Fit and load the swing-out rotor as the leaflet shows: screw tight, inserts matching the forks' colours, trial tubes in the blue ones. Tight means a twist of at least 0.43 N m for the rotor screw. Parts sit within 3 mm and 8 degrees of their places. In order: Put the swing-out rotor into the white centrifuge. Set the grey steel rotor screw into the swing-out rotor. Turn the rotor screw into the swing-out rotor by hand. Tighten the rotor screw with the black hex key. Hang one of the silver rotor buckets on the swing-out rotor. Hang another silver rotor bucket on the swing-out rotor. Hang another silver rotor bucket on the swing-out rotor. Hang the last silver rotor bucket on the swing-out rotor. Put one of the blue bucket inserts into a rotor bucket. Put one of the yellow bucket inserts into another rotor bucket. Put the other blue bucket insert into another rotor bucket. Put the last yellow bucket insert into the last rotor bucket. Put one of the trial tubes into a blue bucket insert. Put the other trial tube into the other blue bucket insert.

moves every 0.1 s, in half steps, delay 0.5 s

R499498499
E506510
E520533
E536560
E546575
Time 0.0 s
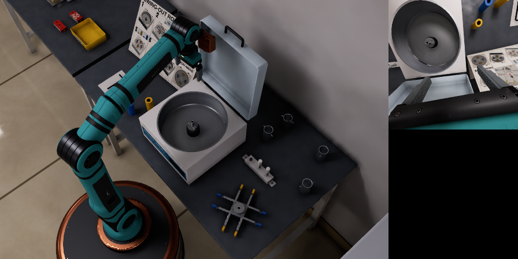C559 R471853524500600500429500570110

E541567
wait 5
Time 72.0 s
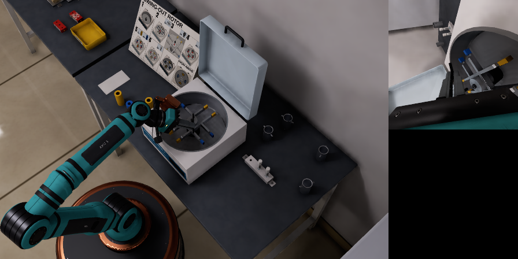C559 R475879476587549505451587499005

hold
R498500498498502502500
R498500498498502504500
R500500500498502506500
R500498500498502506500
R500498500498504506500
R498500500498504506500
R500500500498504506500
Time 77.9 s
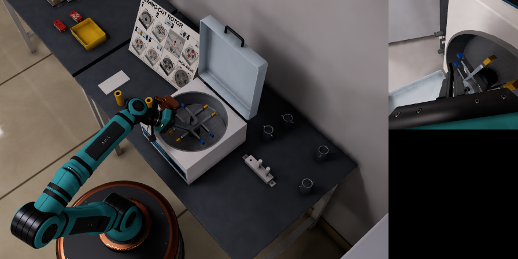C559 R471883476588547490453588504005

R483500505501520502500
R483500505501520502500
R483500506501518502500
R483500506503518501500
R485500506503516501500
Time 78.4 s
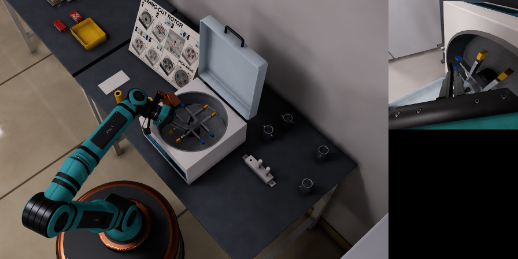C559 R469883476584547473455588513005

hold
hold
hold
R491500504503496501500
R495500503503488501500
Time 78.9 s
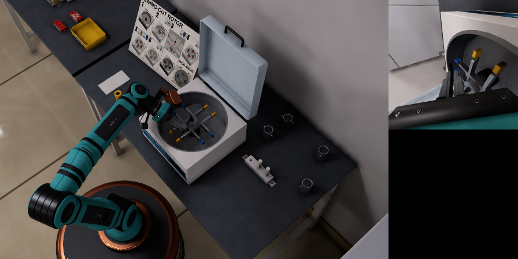C559 R467883477580547462457588519005

R498500501503482501500
R500500500503480501500
R503500501503482501500
R503500501501484502500
hold
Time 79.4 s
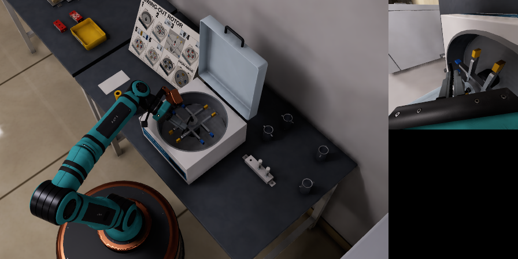C559 R467883477579546459458589519005

hold
hold
R501498502500494500500
R503494501501490502500
R503482501501490502500
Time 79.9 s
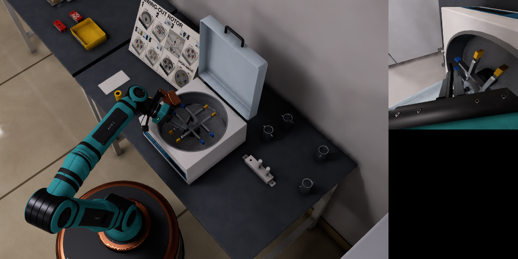C559 R467883477583547470455588515005

R493470506503494503500
R470462527505502511500
R443464550510510520500
R414478578511518530500
R392496600513522536500
R377512611515522537500
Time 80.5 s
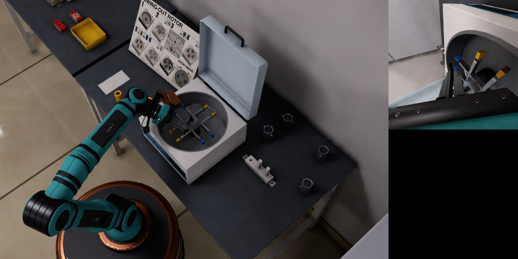C559 R468883477584548473454588513005

R373522616516522537500
R372526615517522536500
R372530615518522536500
R372532616519522535500
R372532617520522534500
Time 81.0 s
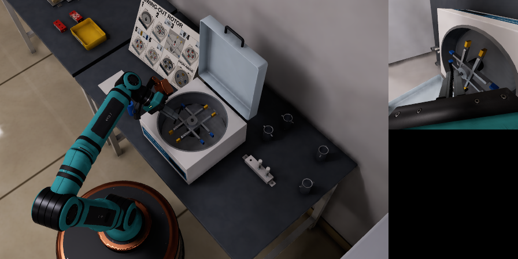C559 R456877488574561471443579522005

R373534616522522534500
R373536618523520533500
R373542616524520532500
R374546617525520532500
R378552615525522531500
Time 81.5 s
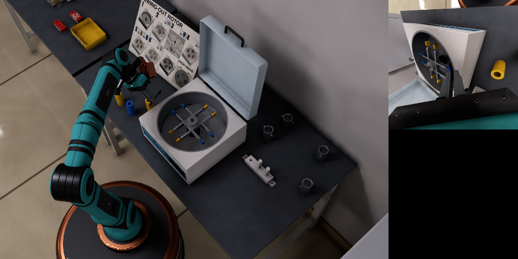C559 R430883512552580470430560540005

R381558614526522530500
R384570610527520529500
R389580604527520527500
R404594590526518525500
R423602573523516520500
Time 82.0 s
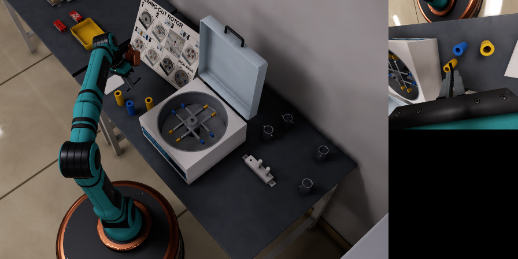C559 R404891537529593478427536557005

R449596548519512515500
R470578527513508509500
R487546512
R495522503
hold
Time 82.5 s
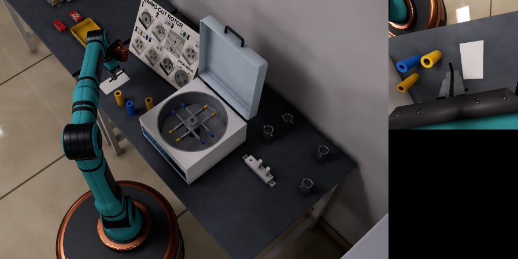C559 R380906559508599492431511572005

hold
hold
hold
hold
R501496496
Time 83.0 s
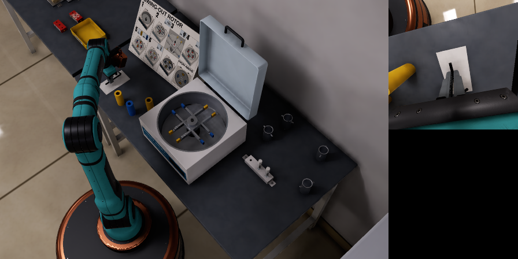C559 R373921566501600501435500576005

hold
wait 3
R501508498
R501518496499500502500
R502524494
R504518493
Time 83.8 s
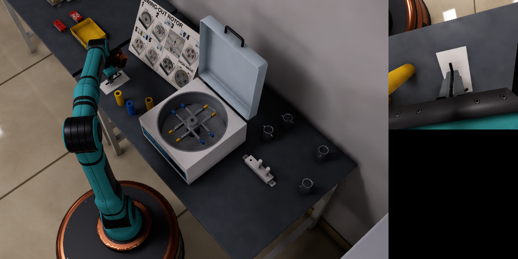C559 R373921566501600501435500576005

R505514491
R506512492
R505512491
R505512491
hold
hold
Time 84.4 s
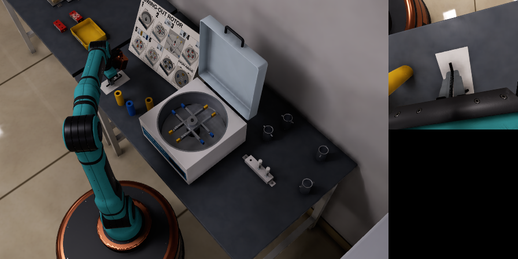C559 R374924566500600501435500576005

hold
R500498497500500500500
hold
hold
hold
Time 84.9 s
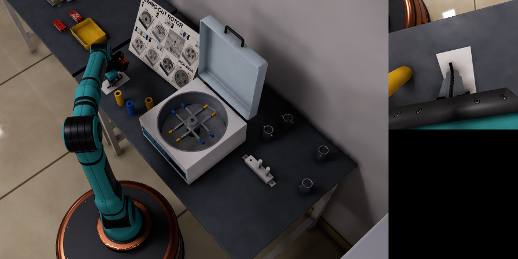C559 R374926565500600501435499576005

hold
hold
hold
hold
R500498497500500500517
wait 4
R501484498
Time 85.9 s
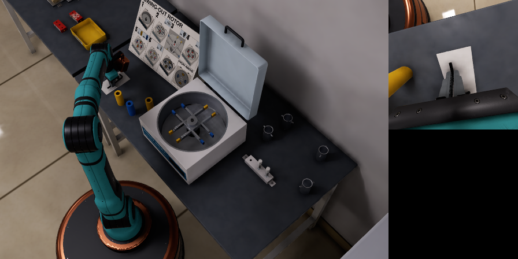C559 R374926565499600501435499576005

R503464497
R503432497
R501400496
R500372497
R498356499
R500354500
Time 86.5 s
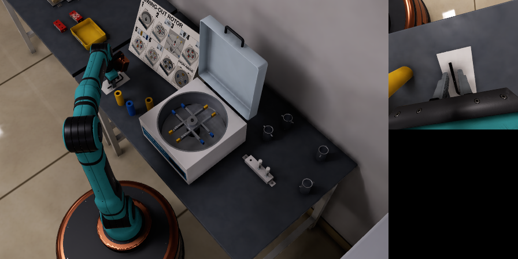C559 R374926565499600501435499576022

R500362500
R498382499
R498406499
R498440499
R501468498
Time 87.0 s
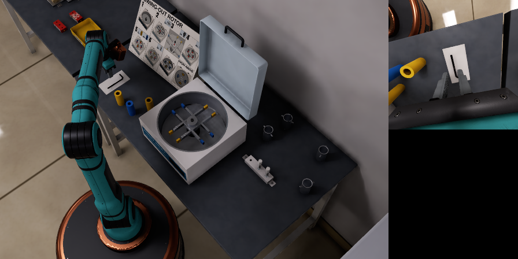C559 R375903565499600501435499576022

hold
hold
hold
B500499499
B500494494
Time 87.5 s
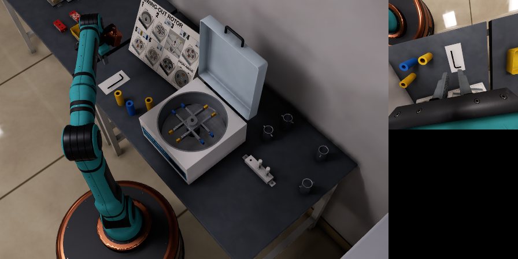C559 R374882565500600501435499576022

B500486486
R501496496 B499475476
B499464466
B498455457
B498447449
B497440442
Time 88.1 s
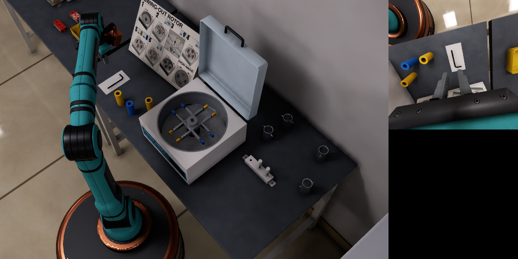C559 R376882565500600501436499577022

B496434436
B495430432
B495427429
B495425428
B495426428
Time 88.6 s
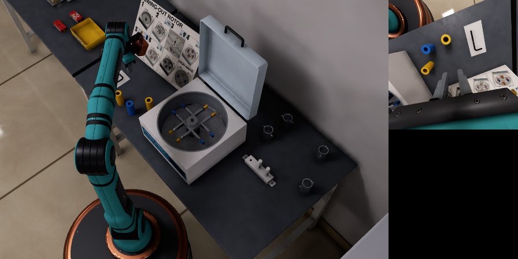C559 R407882550500600501446499584022

B495428430
B495432434
B496436439
B497442444
B498450451
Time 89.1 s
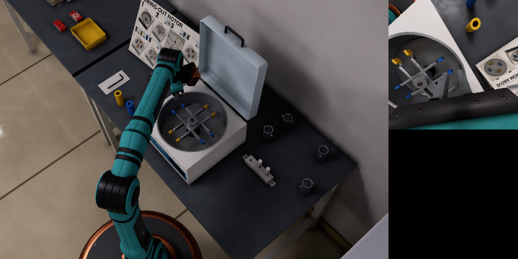C559 R461882511500600501467499594022

B498459460
B499468469
B499478479
B500489489
hold
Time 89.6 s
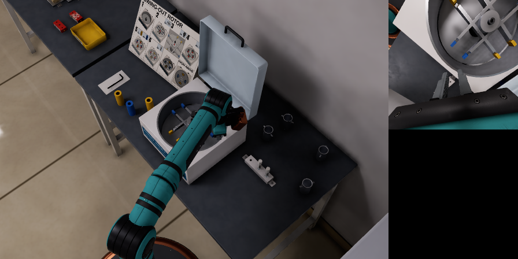C559 R502882463500600501489499599022

hold
hold
hold
R520502492500498500540
R546510489500494500540
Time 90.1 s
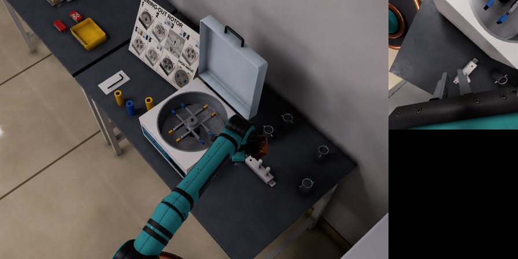C559 R517882439500600501499499600022

R584522483500490500538
R611530478500486500500
R633536475500484500500
R644538473500484500500
R647540472500484498500
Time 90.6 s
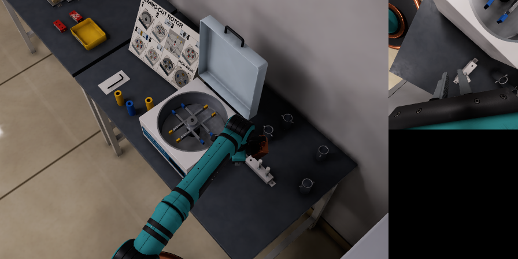C559 R517882439500600501499499600026

R648542472498482498500
R647544471498482498500
R646546472498482498500
R639548473500484498500
R628548476500486498500
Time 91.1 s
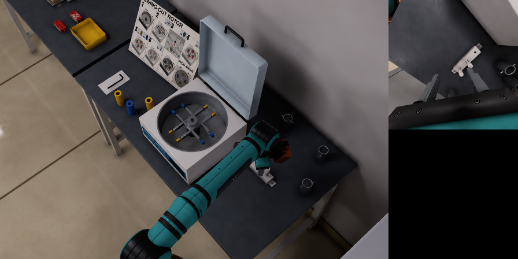C559 R540888435499600501489499599064

R601544481500488498500
R572536486499492498500
R538522492
hold
R503500497500498500500
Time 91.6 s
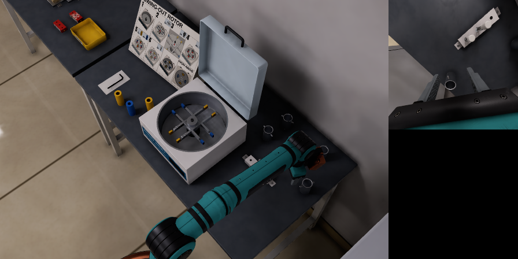C559 R571898430499600501477499597064

hold
hold
hold
R497516501
R499536502
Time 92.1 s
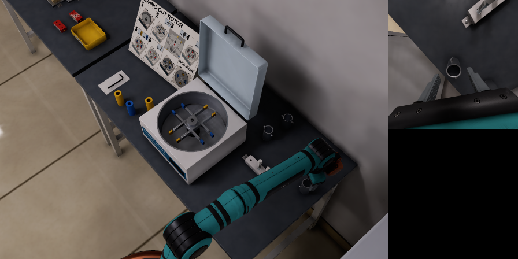C559 R586906428500600500471500596064

R499550502
R500550500
R498534499
R496516499501500498500
hold
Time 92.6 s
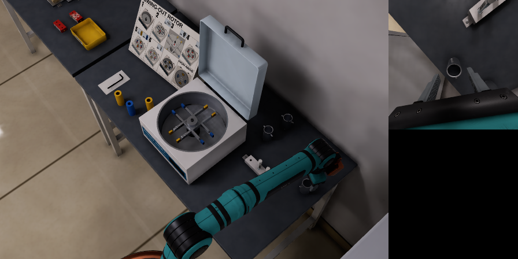C559 R586906427500600500471500596064

hold
R499496497
hold
hold
hold
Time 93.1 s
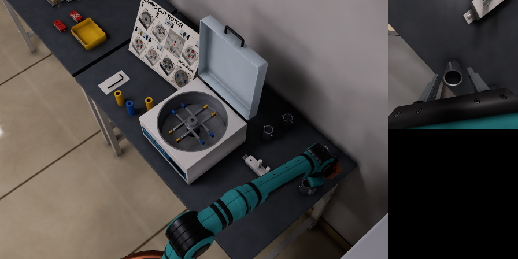C559 R586915428500600500471500596064

R499496497
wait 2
R499496497500500500460
R499496497500500500460
R499496497500500500460
R499498497500500500490
R499498497500500500490
R499498497500500500490
hold
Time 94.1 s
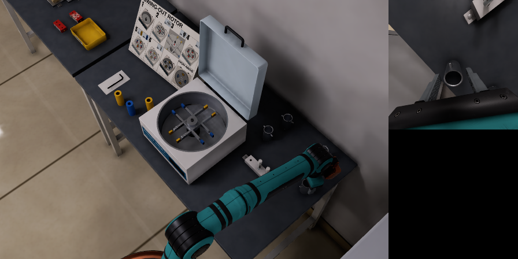C559 R586915428500600500471500596049

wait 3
R498474499
R496446499500498500500
R489406503
R479380506500496500500
R462364515500494500500
R444360524500490500500
R421370535500488500500
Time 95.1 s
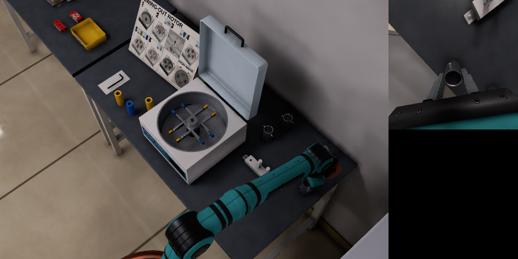C559 R586914428500600500471500596039

R405386543500488500500
R388406550502486501500
R376424555502486501500
R367442560502484501500
R362456562500486500500
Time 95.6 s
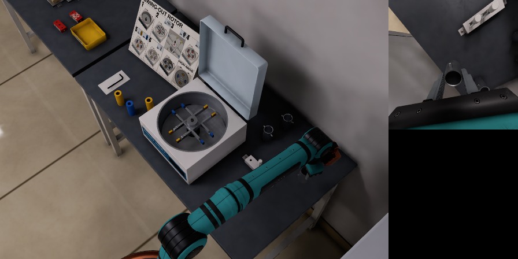C559 R579889431500600500466500594039

R358470564499486502500
R356480565499486502500
R356488565501486503500
R356494565502486501500
R355498565502486501500
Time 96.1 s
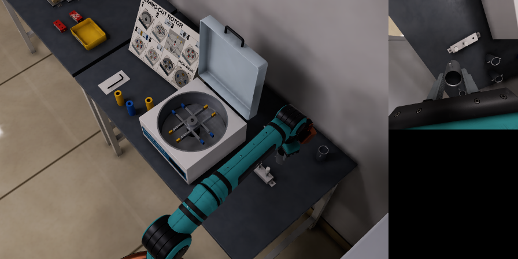C559 R555872442501600500457500590039

R354502564502484501500
R355506565502484501500
R357510564502486501500
R365520562502486501500
R378530555500488503500
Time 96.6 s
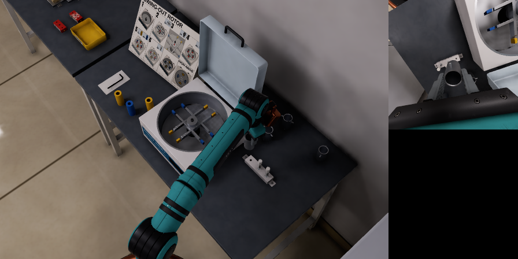C559 R526868456501600500448501585039

R406538542500490503500
R436540529
R466530514
R483514504500498500500
hold
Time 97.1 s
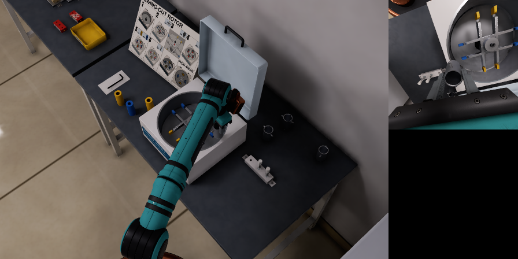C559 R496871470501600500439500579039

hold
hold
R500504500
R500510500501500498500
R500516500
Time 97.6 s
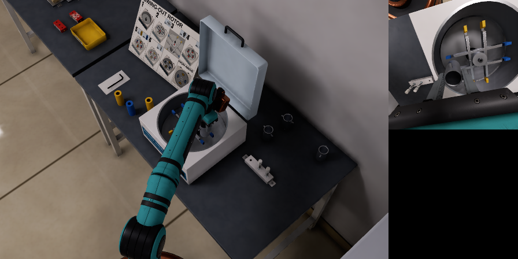C559 R486877475500600500436500577039

R498520499
R497526497
R497534497
R497548497
R497560497
R498564499
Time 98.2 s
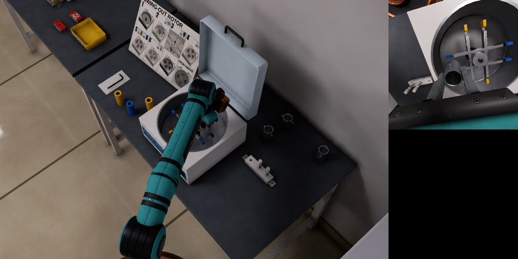C559 R486879475500600500436500577039

R498558499
R500544497
R498532496
R498516496
hold
